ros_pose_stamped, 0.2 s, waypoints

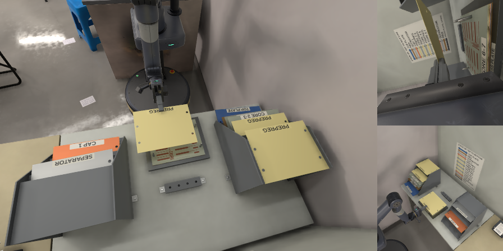R 628 -39 128, 100 1 1, 1 -1 -100, 0. Base. Camera 1041 -71 798, -42 17 -89, 22 97 8
pose: {position: {x: 0.6280, y: -0.0385, z: 0.1276}, orientation: {x: -0.501, y: 0.495, z: -0.502, w: 0.502}}
gripper: {position: 0.0000}
base: {forward: 0.0000, left: 0.0000, turn_left: 0.000}

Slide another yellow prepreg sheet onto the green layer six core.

pose: {position: {x: 0.6449, y: -0.0137, z: 0.0927}, orientation: {x: -0.501, y: 0.494, z: -0.502, w: 0.503}}
